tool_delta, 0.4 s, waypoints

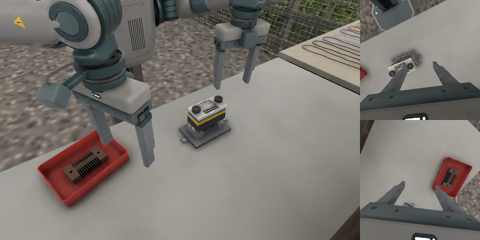R -114 332 259, 0 100 0, -87 0 50, 102. L 154 343 518, 0 100 0, 95 0 31, 88. Base. Camera 512, -1 70 72, 100 1 0

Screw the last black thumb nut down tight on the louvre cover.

R499499500500500500500 L517582491500500500519 B500500500
